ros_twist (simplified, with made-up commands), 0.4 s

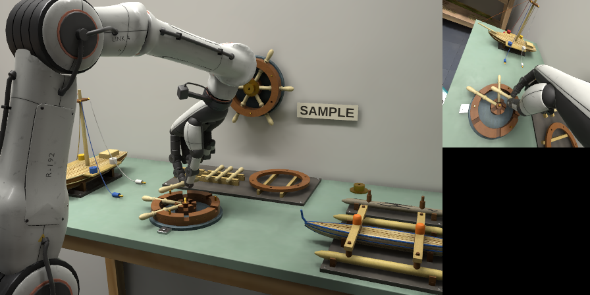R 565 -10 77, -13 -4 -99, 49 86 -10, 0, tips 32 60 176, 31 86 178, 8 51 103, -13 47 96, -28 48 88. Base. Camera -350 -477 436, 89 38 -27, 38 -92 -3

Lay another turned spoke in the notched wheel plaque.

twist: {linear: {x: -0.074, y: -0.028, z: 0.002}, angular: {x: -0.07, y: 0.01, z: 1.14}}
gripper: {position: 0.000}
thumb: {thumb_x: 0.000, thumb_y: 0.000, thumb_z: 0.000}
index: {index_x: 0.000, index_y: 0.000, index_z: 0.000}
middle: {middle_x: 0.000, middle_y: 0.000, middle_z: 0.000}
ring: {ring_x: 0.000, ring_y: 0.000, ring_z: 0.000}
little: {little_x: 0.000, little_y: 0.000, little_z: 0.000}
cmd_vel: {linear: {x: 0.000, y: 0.000}, angular: {z: 0.000}}
